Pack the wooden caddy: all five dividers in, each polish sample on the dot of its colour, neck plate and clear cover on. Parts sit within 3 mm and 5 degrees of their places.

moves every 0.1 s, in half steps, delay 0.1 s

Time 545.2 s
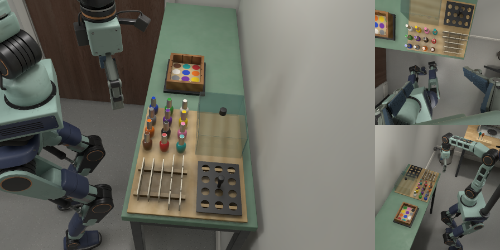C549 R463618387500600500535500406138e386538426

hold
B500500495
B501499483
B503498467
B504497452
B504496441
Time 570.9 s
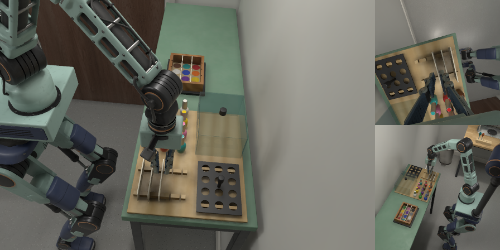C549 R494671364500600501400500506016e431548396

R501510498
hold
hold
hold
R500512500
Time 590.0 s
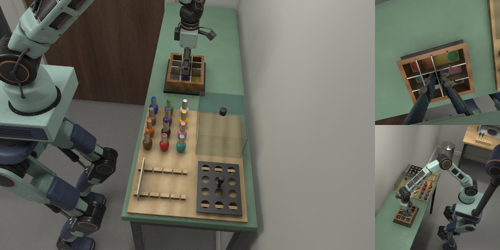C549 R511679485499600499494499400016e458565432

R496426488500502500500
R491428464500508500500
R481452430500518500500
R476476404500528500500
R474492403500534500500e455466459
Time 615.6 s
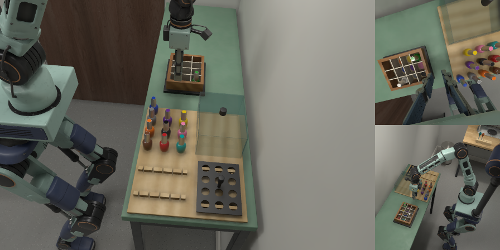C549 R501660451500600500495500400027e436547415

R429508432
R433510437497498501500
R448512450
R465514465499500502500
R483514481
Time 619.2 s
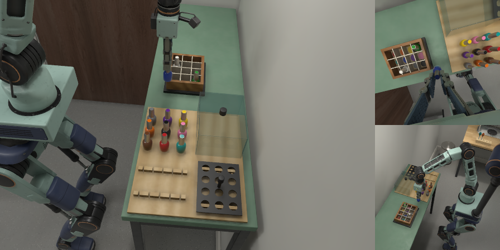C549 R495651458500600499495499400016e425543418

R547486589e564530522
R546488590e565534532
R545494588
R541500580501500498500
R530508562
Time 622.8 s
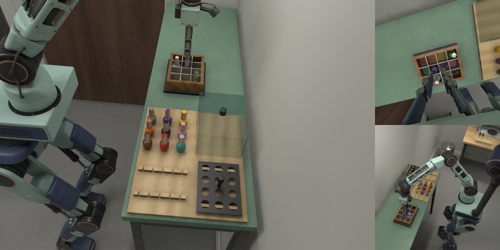C549 R511659484500600500495500400027e451557428

R495498395
R495500399e470480452
R496500397
R496500397
R495500399
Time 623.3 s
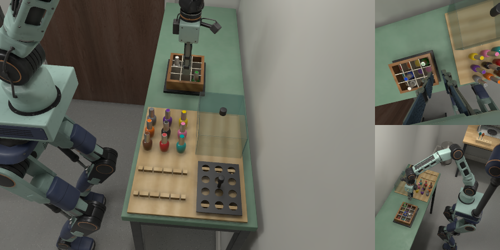C549 R510657456500600501494501400027e442551415

R495500399
R497502400498498499500
R496510405
R495516411
R497524438499500502500
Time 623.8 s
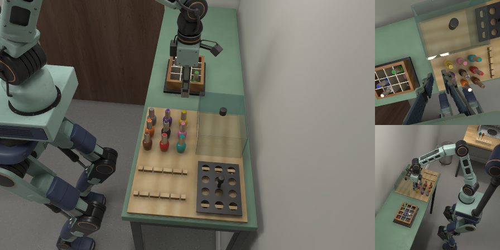C549 R509658429501600500495500400027e434547407

R498528464
R500524484
R499514495
R500506500
hold
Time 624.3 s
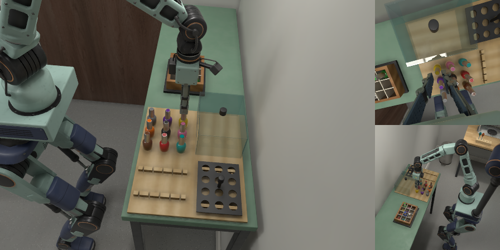C549 R508664419500600500495500400027e435548403

hold
hold
R502512501
R502524501e513510489
R502532501
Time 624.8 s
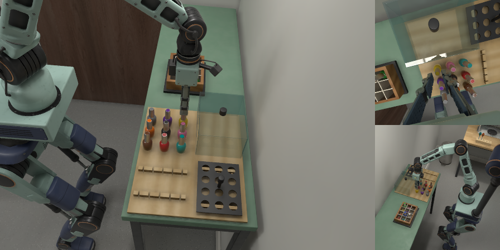C549 R509666420500600500495500400027e436549403

R500530500
R498524499
R498514499
hold
hold
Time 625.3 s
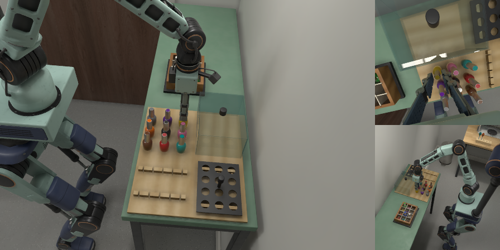C549 R509672419500600500495500400027e440551402

R502500501500500500473
hold
hold
hold
hold
hold
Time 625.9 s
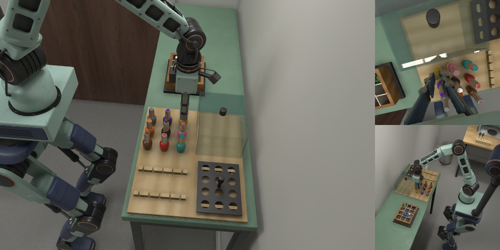C549 R509672420500600500495500400017e440551402

hold
hold
R500482500
R501464503
R503446518
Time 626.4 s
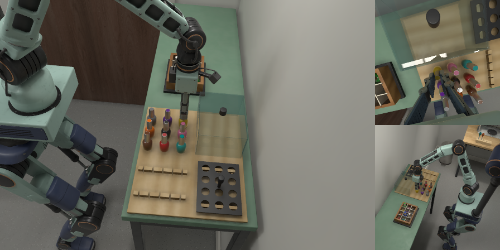C549 R509671420500600500495500400016e439551402

R507440539
R513440564
R517450580
R518458590
R519468593
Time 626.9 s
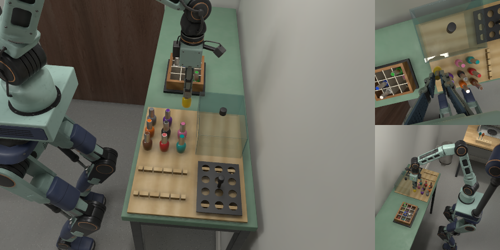C549 R511656432500600500495500400016e436548408

R519476593501502498500
R521480597
R519484597e538522530
R519490597
R520496591
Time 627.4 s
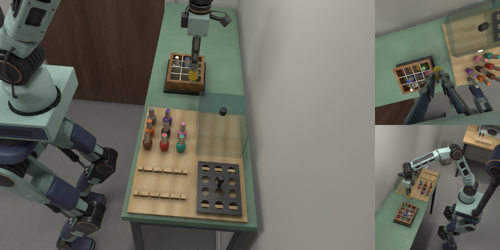C549 R516649459500600499495499400016e444552416

R518498587
R512506565
R508514542
R505514519
R503510507
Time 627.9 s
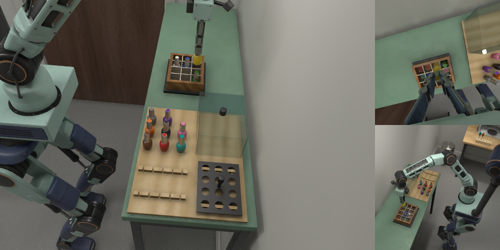C549 R520650478500600499495499400016e453559426

hold
hold
hold
hold
R498514499
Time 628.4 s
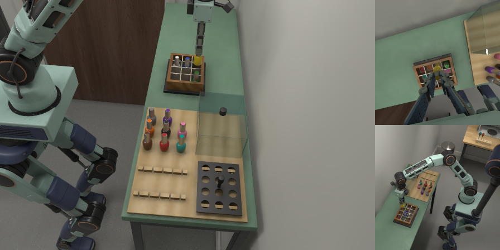C549 R521651479501600500495500400016e453560427

R497528501
R499540502
R500546500
R500542500
R500534500
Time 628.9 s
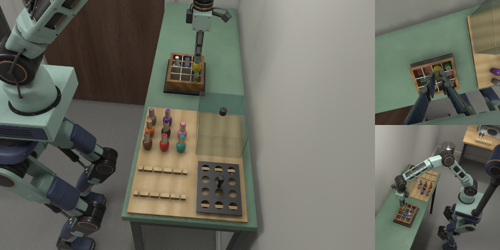C549 R520661479500600500495500400016e455561427

R500536500
R500540500
R500536500
R500528500
R498518499
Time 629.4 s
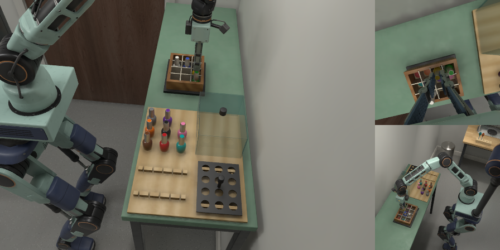C549 R520670479500600500495500400016e458564428

R500508500500500500511
hold
hold
R500500500
hold
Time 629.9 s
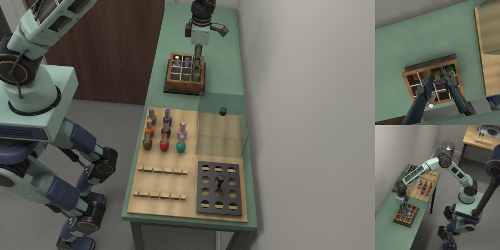C549 R520672479500600500495500400027e459565428

hold
R500482500e500498493
R499462497
R497442489
R489438475
R476456446
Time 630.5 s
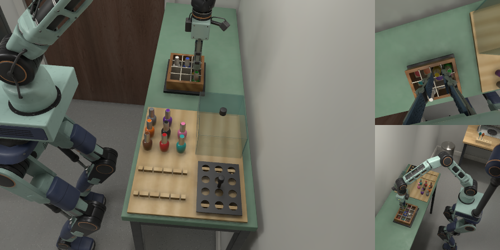C549 R520665478501600500494500400027e457563426

R463486417
R460500404
R460502404
R459502405
R460502404
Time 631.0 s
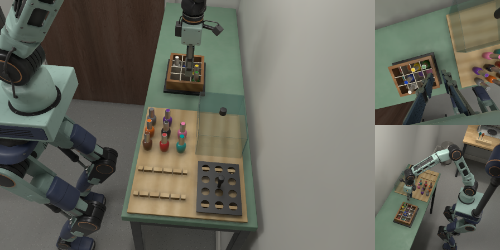C549 R511660457501600500495500400027e443552416

R459504405
R459506405e454480472
R460506406499498502500
R462508412
R470512433
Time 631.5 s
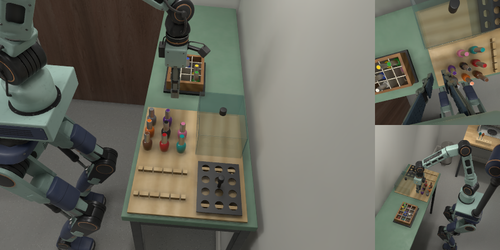C549 R500661431501600500495500400027e429545408

R481512454
R489512475
R496510491
R500506500
hold
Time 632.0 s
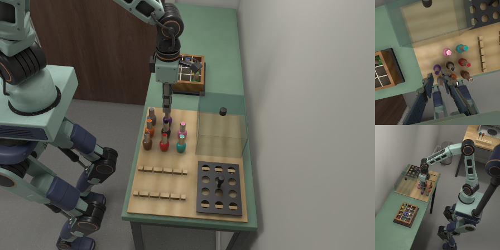C549 R495664420500600500495500400027e425543406

hold
hold
R501512503
R501526503
R499532502
